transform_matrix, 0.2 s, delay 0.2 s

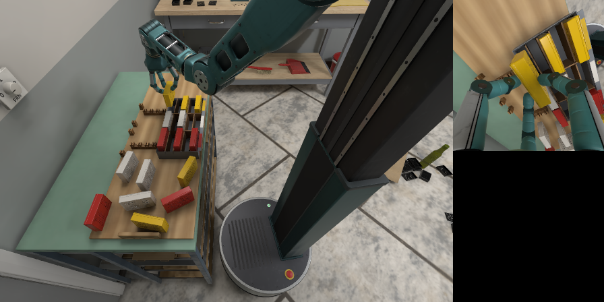R 399 -454 1001, -3 0 -100, -35 94 1, 29, tips 0 -21 152, 22 13 152, -18 11 151. Base. Camera 259 310 1505, -9 -61 -78, -99 15 -1
matrix: -0.935 -0.354 -0.031 0.399 -0.354 0.935 0.000 -0.454 0.029 0.011 -1.000 1.001; gripper: 0.029; thumb: 0.000 -0.021 0.152; index: 0.022 0.013 0.152; middle: -0.018 0.011 0.151
base: 0.000 0.000 0.000

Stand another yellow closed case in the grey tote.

matrix: -0.932 -0.361 -0.032 0.400 -0.361 0.932 -0.006 -0.453 0.032 0.006 -0.999 0.976; gripper: 0.014; thumb: 0.000 -0.019 0.150; index: 0.016 0.009 0.150; middle: -0.015 0.009 0.150
